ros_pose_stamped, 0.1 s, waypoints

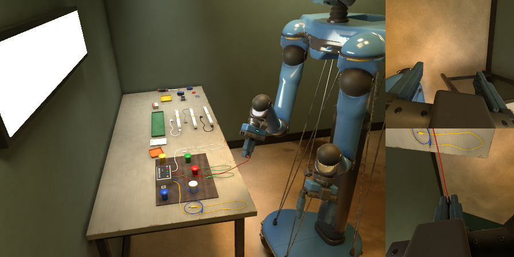R 462 121 1029, 43 34 -84, -89 0 -46, 7. L 339 431 939, 31 26 -91, 93 -27 24, 94. Base. Camera 856 1098 1706, -16 -87 -46, -97 22 -7
right_pose: {position: {x: 0.4616, y: 0.1209, z: 1.0295}, orientation: {x: -0.706, y: 0.648, z: -0.046, w: 0.282}}
right_gripper: {position: 0.0073}
left_pose: {position: {x: 0.3389, y: 0.4311, z: 0.9385}, orientation: {x: -0.767, y: -0.606, z: -0.210, w: 0.007}}
left_gripper: {position: 0.0940}
base: {forward: 0.0000, left: 0.0000, turn_left: 0.000}

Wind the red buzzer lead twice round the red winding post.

right_pose: {position: {x: 0.4334, y: 0.1638, z: 1.0655}, orientation: {x: -0.745, y: 0.583, z: -0.047, w: 0.320}}
right_gripper: {position: 0.0000}
left_pose: {position: {x: 0.3396, y: 0.4311, z: 0.9392}, orientation: {x: -0.767, y: -0.606, z: -0.210, w: 0.007}}
base: {forward: -0.0003, left: 0.0006, turn_left: 0.000}
